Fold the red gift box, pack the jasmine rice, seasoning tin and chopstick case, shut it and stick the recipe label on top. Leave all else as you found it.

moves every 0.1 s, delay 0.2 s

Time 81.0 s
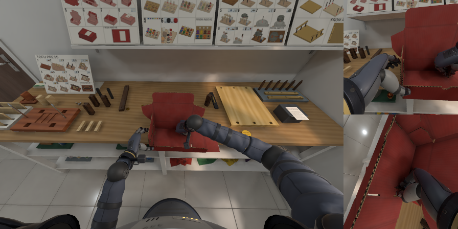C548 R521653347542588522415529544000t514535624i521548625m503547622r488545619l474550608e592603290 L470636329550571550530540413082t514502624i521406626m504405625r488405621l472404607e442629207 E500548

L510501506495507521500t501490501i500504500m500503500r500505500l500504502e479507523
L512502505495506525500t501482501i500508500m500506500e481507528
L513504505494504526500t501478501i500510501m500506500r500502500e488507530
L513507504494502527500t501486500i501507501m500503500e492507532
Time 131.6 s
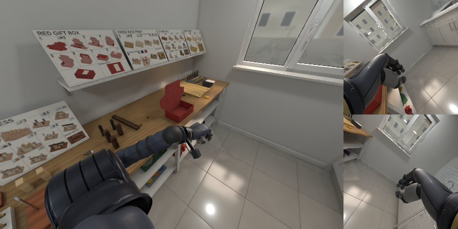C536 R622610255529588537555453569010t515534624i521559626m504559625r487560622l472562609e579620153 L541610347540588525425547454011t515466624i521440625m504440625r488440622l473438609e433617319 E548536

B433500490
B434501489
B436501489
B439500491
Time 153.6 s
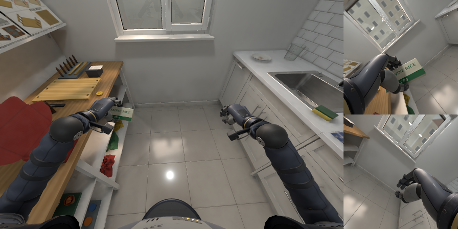C548 R561605340492588546486453587010t515534624i521559626m504559625r487560622l472562609e608615244 L437599343509588546484547413053t515488625i521421625m505421625r488421622l473421609e383609250 E500548

B569501512
B568501512
B565501511
B563501510
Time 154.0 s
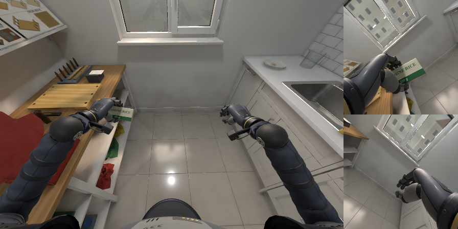C548 R561605340492588546486453587010t515534624i521559626m504559625r487560622l472562609e608615244 L437599343509588546484547413053t515488625i521421625m505421625r488421622l473421609e383609250 E500548

Lt500469494 B561501510
B558500510
B555500509
B553500510
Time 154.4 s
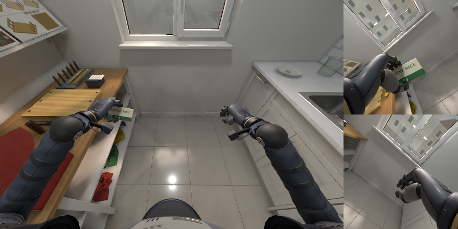C548 R561605340492588546486453587010t515534624i521559626m504559625r487560622l472562609e608615243 L437599343509588546484547413053t515488625i521421625m505421625r488421622l473421609e384609249 E500548

B550501511
B547501509
B544500507
B540500505
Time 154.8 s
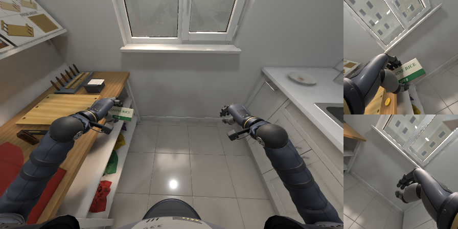C548 R561605340492588546486453587010t515534624i521559626m504559625r487560622l472562609e608615242 L437599343509588546484547413053t515488625i521421625m505421625r488421622l473421609e383609248 E500548

B537500507
B534500507
B530500506
B526500505
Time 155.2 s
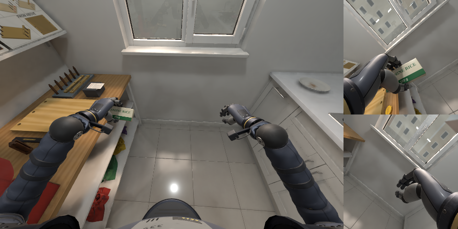C548 R561605340492588546486453587010t515534624i521559626m504559625r487560622l472562609e608615242 L437599343509588546484547413053t515488625i521421625m505421625r488421622l473421609e383609248 E500548

B522500504
Lt501469494 B519500504
B515500503
B511500502
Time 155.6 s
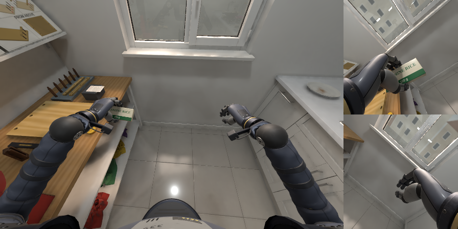C548 R561605340492588546486453587010t515534624i521559626m504559625r487560622l472562609e608615241 L437599343509588546484547413053t515488625i521421625m505421625r488421622l473421609e384609247 E500548

B507500502
hold
B500500503
B500500509
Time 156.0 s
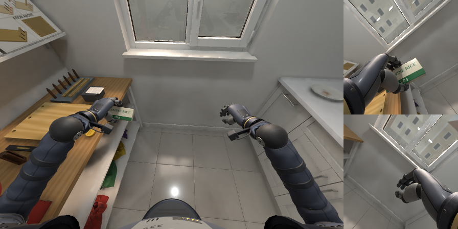C548 R561605340492588546486453587010t515534624i521559626m504559625r487560622l472562609e608615240 L437599343509588546484547413053t515488625i521421625m505421625r488421622l473422609e384609246 E500548

B500500517
B500500524
R499500501 L499500500 B500500531
R499500500 L499499499 B500500538
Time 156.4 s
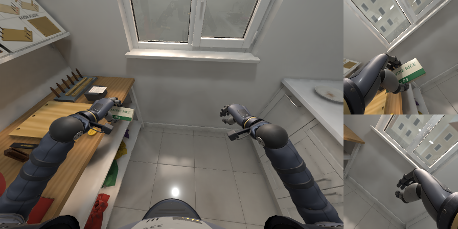C548 R561605340492588546486453587010t515534624i521559626m504559625r487560622l472562609e608615241 L437599343509588546484547413053t515488625i521421625m505421625r488421622l473422609e383609245 E500548

B500500544
L499499499 B500500550
B500500556
R499500500 B500500562
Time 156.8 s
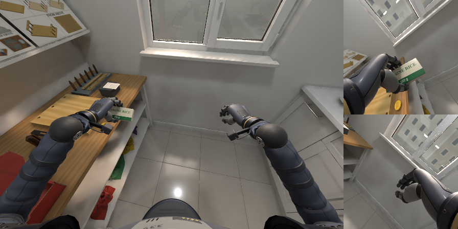C548 R561605341492588546486453587010t515534624i521559626m504559625r487560622l472562609e607615242 L437599343509588546484547413053t515488625i521421625m505421625r488421622l473422609e383609244 E500548

B500500566
B500500570
B500500574
B500500578
